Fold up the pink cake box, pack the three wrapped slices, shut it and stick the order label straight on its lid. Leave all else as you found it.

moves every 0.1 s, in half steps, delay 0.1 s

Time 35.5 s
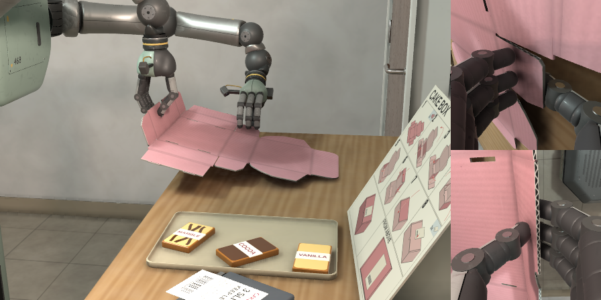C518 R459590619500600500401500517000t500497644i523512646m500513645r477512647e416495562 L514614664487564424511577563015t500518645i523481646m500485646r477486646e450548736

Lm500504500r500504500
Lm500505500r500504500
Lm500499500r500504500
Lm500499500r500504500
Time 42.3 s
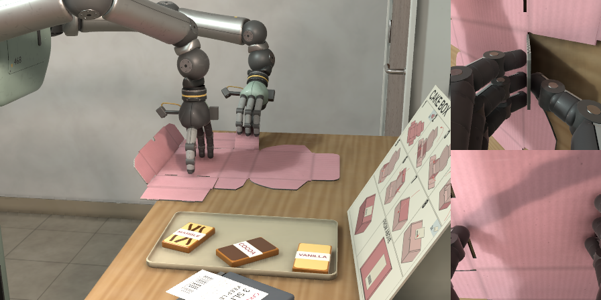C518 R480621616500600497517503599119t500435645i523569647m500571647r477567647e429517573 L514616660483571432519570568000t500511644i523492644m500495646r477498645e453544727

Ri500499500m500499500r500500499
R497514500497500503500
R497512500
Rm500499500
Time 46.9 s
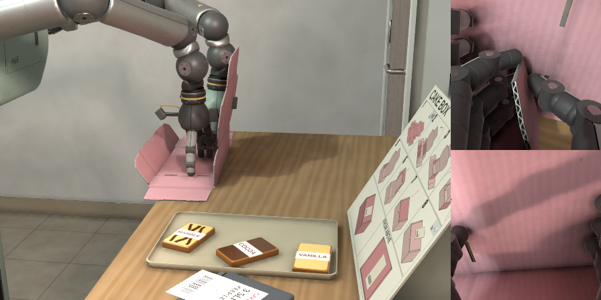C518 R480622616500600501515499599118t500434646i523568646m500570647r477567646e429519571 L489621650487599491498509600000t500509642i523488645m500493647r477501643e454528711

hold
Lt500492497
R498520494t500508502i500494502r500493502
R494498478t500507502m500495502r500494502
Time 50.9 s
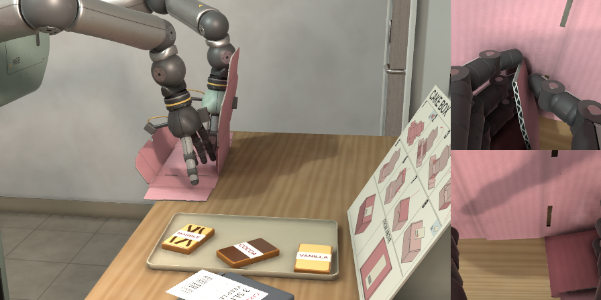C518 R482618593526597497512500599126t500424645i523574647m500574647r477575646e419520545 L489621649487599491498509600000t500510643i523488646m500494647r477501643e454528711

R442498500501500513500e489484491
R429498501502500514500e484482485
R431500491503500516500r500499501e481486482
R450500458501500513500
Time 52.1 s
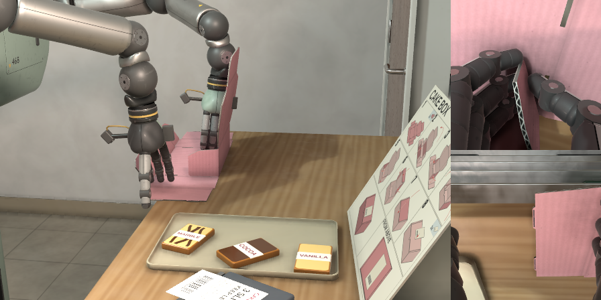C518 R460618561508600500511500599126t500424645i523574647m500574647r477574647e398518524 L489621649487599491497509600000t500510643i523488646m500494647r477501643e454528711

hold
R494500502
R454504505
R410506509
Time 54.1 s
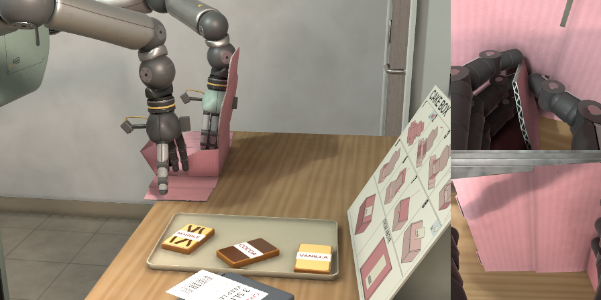C518 R468618581507600499511500599126t500424645i523573647m500574647r477573646e411517536 L489621649487599491498509600000t500510643i523488646m500494647r477501643e454527711

R503498558r500501500e526494536
R486502557
R473504545
R468504528i500504499
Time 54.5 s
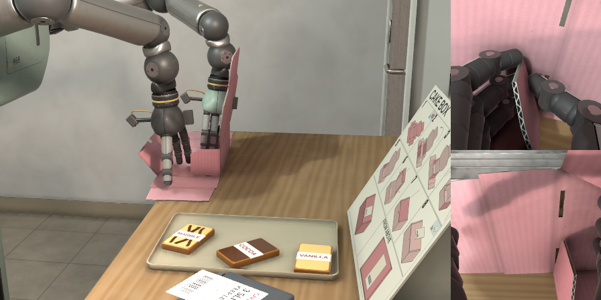C518 R467617593507600499511500599126t500424645i523572648m500574647r477574646e416516544 L489621649487599491498509600000t500510643i523488646m500494647r477501643e454527711

R479502510i500504498
hold
R500500500
R504498502
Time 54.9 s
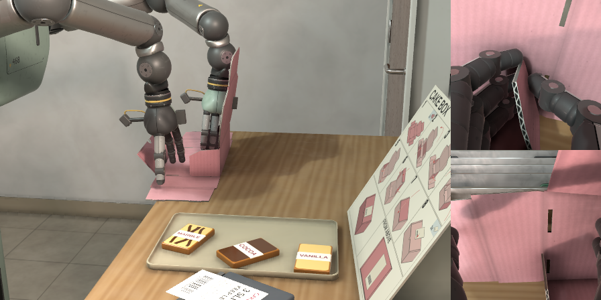C518 R464618595507600499511500599126t500424645i523576646m500574647r477574646e417517544 L489621649487599491497509600000t500510643i523488646m500494647r477501643e454527711

R528482499i500499500
R551462495
R546438492
R522424486t500501500i500498501m500499500r500498501e488458508
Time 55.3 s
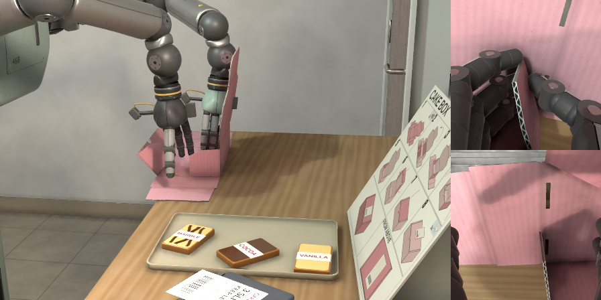C518 R471612594507600499511500599126t500424645i523574646m500574647r477574646e417515546 L489621649487599491497509600000t500510643i523488646m500494647r477501643e454527711

R495426467t500504501i500497501r500497501e468446491
R475440447500502500500t500501500r500498500e454448471
R463464424t500502499m500499500e443470449
R455486409t500505502i500497501m500497501r500498501
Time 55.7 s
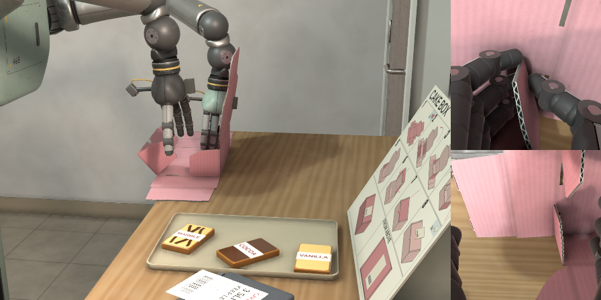C518 R469598586507600499512500599126t500427646i523572647m500573647r477572647e411505543 L489621649487599491498509600000t500510643i523488646m500494647r477501643e454527711

R455500415502494499500t500499499i500499500m500499500r500499500
R463504434502488493500t500502499i500496500m500496500r500496500
R473510457504480489500
R482514479504472486500t500503499i500496499m500496499r500497499
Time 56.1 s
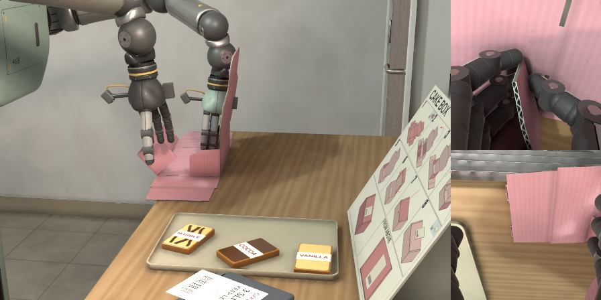C518 R460598569511599502505498600122t500429646i523568647m500569647r477568647e396505528 L489621649487599491497509600000t500510643i523488646m500494647r477501643e454527711

R485518489506468482500t500503499i500497499m500497499r500496499
R486520491507468481500t500504500i500496500m500496500r500496500e446524459
R486520491508468482500t500504500i500495500m500495500r500495500e445528461
R485518492508468482500t500503500i500495500m500495500r500495500e445542461
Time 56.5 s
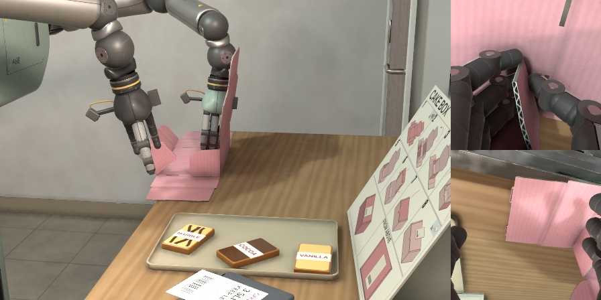C518 R457602566523597510481494598113t500433645i523564647m500564647r477564647e385511518 L489621649487599491497509600000t500510643i523488646m500494647r477501643e454527711

R485518492507468481500t500503500i500495500m500495500r500495500e442556461
R486518491507468481500t500503500i500495500m500495500r500495500e439558463
R486520491507468483500t500503500i500496500m500495500r500496500
R486518491508468482500t500505500i500495500m500495500r500495500
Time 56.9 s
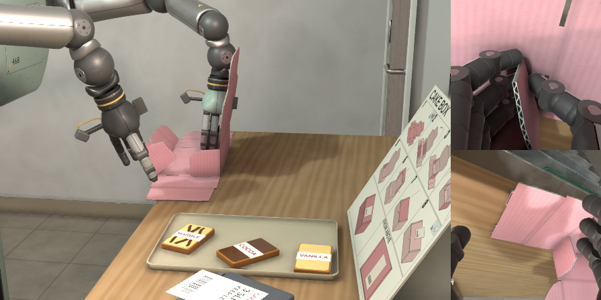C518 R454605564533592522457493590103t500437645i523558647m500558647r477558647e372521510 L489621649487599491497509600000t500510643i523488646m500494647r477501643e454527711

R486518491507468481500i500496500m500496500r500496500
R486520491507468481500t500505500i500495500m500496500r500495500
R488518492508468482500m500496500
R488518492508468482500t500505500i500496500m500495500r500496500
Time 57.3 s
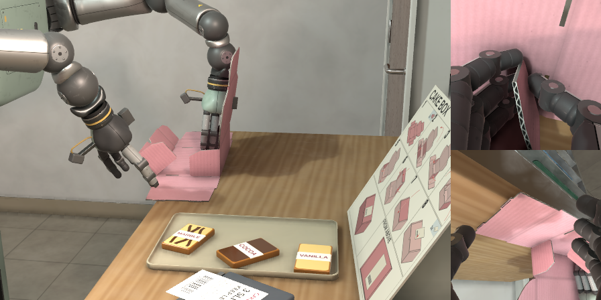C518 R451610562538585536436496577093t500442645i523552647m500553647r477552646e359531506 L489621649487599491497509600000t500510643i523488646m500494647r477501643e454527711

R488518489507468481500i500496500r500496500
R486520491507468481500t500504500i500495500m500496500r500495500
R486520491507468481500t500504500m500496500
R486520491508468482500t500504500i500496500m500495500r500496500
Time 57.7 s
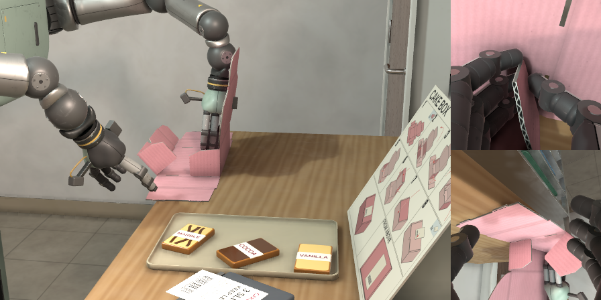C518 R448614559540577550420503559084t500446645i523548646m500548646r477548646e350537504 L489621649487599491497509600000t500510643i523488646m500494647r477501643e454527711

R489518491508468482500t500505500i500496500r500496500
R489518491507468481500t500506500i500495500m500496500r500495500
R489518491507468481500m500496500
R489516491507470483500t500504500e511512501
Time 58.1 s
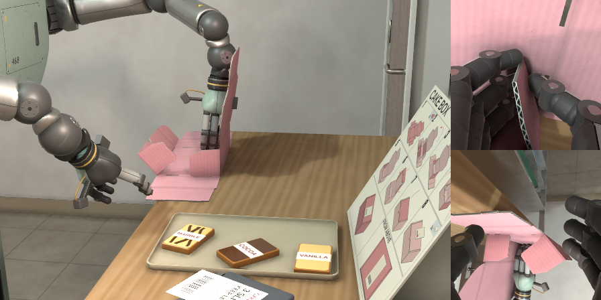C518 R445618557537568563409513539074t500451645i523543646m500543646r477543646e348539504 L489621649487599491497509600000t500510643i523488646m500494647r477501643e454527711

R493510495505482490500t500504500
Rt500504500
Rt500504500
Rt500504500i500497500m500497500r500497500
Rt500501500i500499500m500499500r500499500
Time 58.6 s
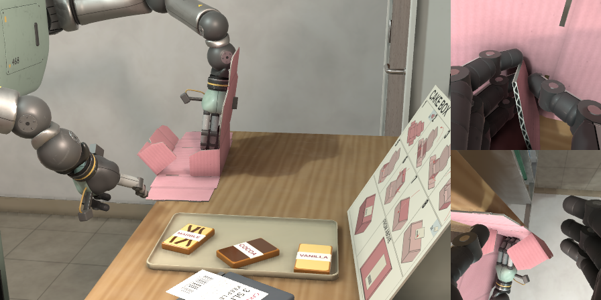C518 R444619556534564569406518529067t500456645i523542646m500541646r477542646e349541504 L489621649487599491497509600000t500510643i523488646m500494647r477501643e454527711

Rt500501500m500501500
R503500503i500501500m500501500
R504500505
hold
hold
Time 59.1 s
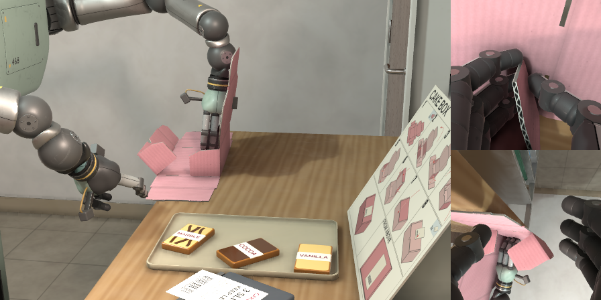C518 R444619556534564569406518529065t500457645i523541646m500541646r477540646e349541504 L489621649487599491497509600000t500510643i523488646m500494647r477501643e454527711

hold
R503544513500498500500
R505580524
R506568537
R507528544
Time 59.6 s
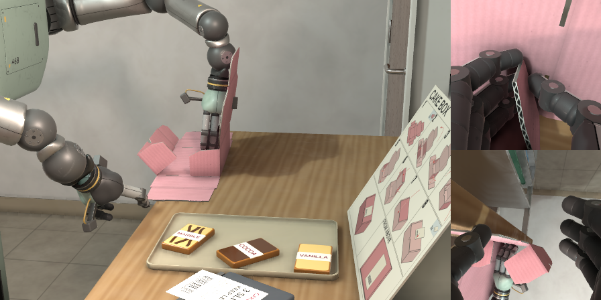C518 R445628559533564569406518528065t500457645i523541646m500541646r477540646e354542505 L489621649487599491497509600000t500510643i523488646m500494647r477501643e454527711

R504500541499500498500
R502480533
R504460520497494500500
R505444512494488502500
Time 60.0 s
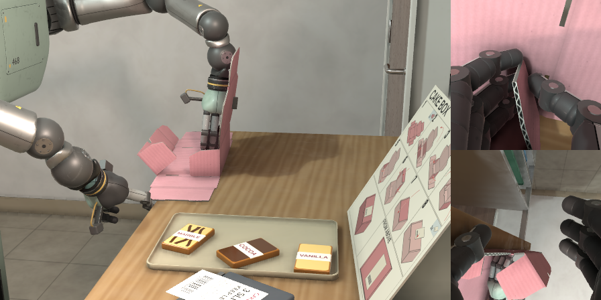C518 R446630567533564569406518528065t500457645i523541646m500541646r477540646e357543505 L489621649487599491497509600000t500510643i523488646m500494647r477501643e454527711

R508436509491482505500
R511434512490480504500
R513436524487486501500
R512440535485496495500
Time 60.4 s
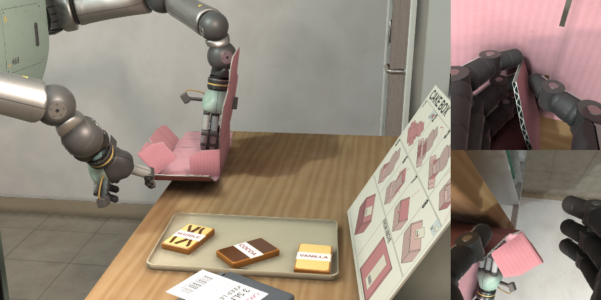C518 R447617569524569569403518516065t500458645i523541646m500541646r477540646e360538505 L489621649487599491497509600000t500510643i523488646m500494647r477501643e454527711

R512456548484502488500t500499499e504480499
R510476555483504480500
R509492559482504473500
R507502557482506470500t500499500
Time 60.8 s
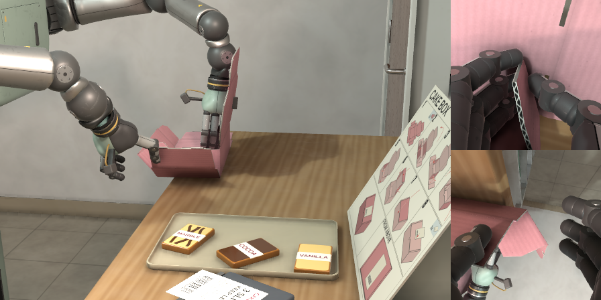C518 R450608578530574560405528514065t500458645i523541646m500541646r477540646e361535506 L489621649487599491497509600000t500510643i523488646m500494647r477501643e454527711

R503508546485506468500
R497512537488506465500
R495514531488508468500
R497512530488510474500
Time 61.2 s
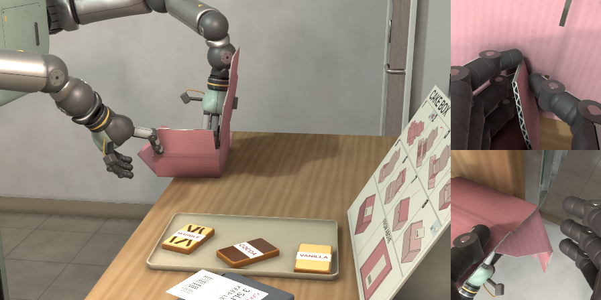C518 R451609587550571550415551513066t500457645i523541646m500541646r477540646e360537505 L489621649487599491497509600000t500510643i523488646m500494647r477501643e454527711

R501504528485514489500
R507494526483518504500e581468517
R515488524479518513500t500501501
R523486520478514517500
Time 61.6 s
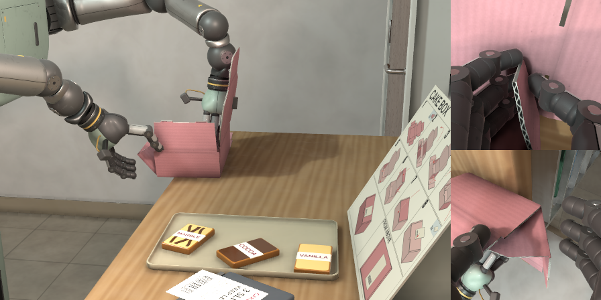C518 R451610593561570536422560516066t500457645i523541646m500541646r477540646e367536507 L489621649487599491497509600000t500510643i523488646m500494647r477501643e454527711

R535484512479504518500
R545482506480494517500
R549484502482490519500
R548484503482490519500t500499500
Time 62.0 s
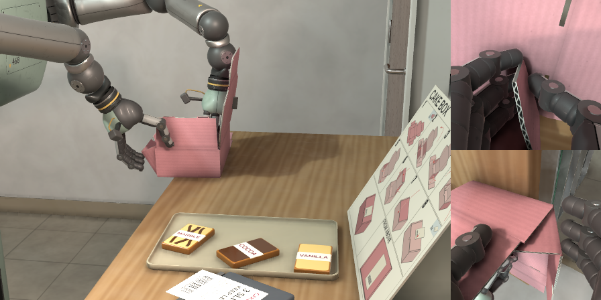C518 R457607595553582523415552510065t500458645i523541646m500541646r477542646e388524516 L489621649487599491498509600000t500510643i523488646m500494647r477501643e454527711

R531488502489494512500
R513494502495498504500r500497500
Rr500496500
Rr500495500
